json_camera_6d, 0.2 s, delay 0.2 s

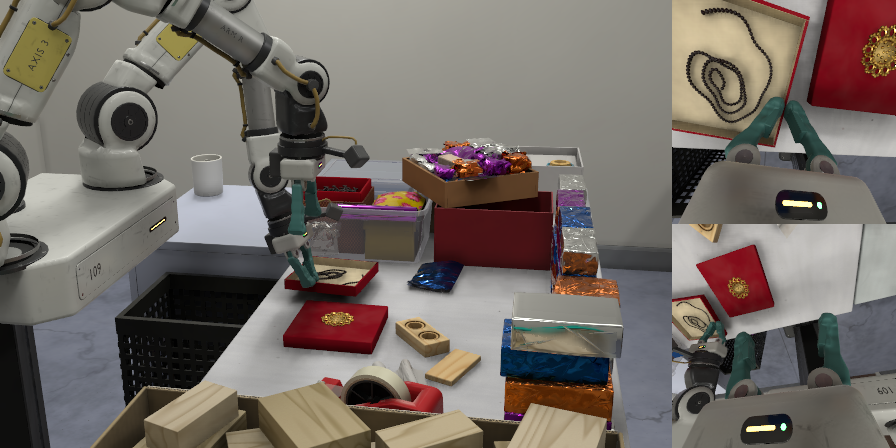R -44 -10 1226, 2 95 31, -22 31 -92, 72. L -47 95 1500, 35 92 18, -34 30 -89, 1. Camera 605, -2 -95 -31
{"right": {"position": [-0.044, -0.010, 1.226], "rotation": [0.974, 0.050, -0.219, -0.224, 0.309, -0.924], "gripper": 0.072}, "left": {"position": [-0.047, 0.095, 1.500], "rotation": [0.872, -0.254, -0.418, -0.339, 0.303, -0.891], "gripper": 0.001}}

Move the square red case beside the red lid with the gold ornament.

{"right": {"position": [-0.044, -0.010, 1.226], "rotation": [0.974, 0.049, -0.220, -0.224, 0.310, -0.924], "gripper": 0.072}, "left": {"position": [-0.046, 0.114, 1.507], "rotation": [0.873, -0.250, -0.419, -0.341, 0.302, -0.890], "gripper": 0.014}}
